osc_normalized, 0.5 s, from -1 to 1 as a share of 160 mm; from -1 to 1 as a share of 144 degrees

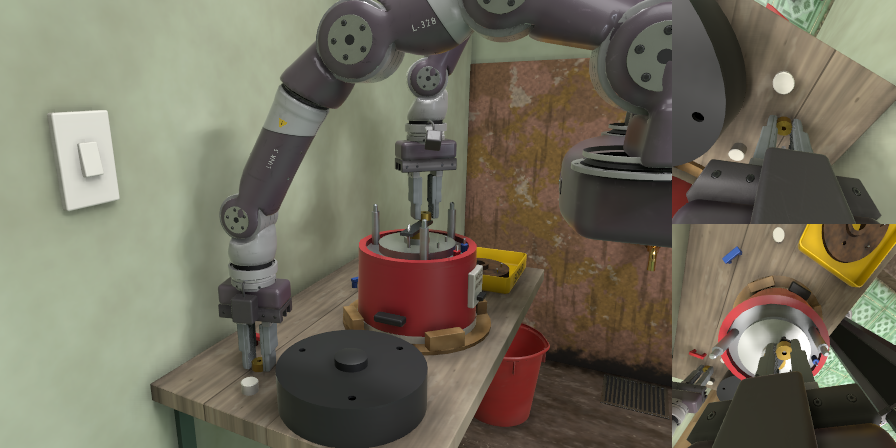R 381 -29 191, 0 0 -100, -77 -64 0, 21. L 522 271 16, 1 0 -100, 96 27 1, 21. Base. Camera 58 804 402, 50 -83 -25, -86 -51 -3

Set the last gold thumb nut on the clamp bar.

[-0.001, -0.002, -0.001, -0.001, -0.001, -0.397, 1.00, 0.000, 0.000, 0.000, 0.000, 0.000, 0.000, 1.00, 0.000, 0.000, 0.000]
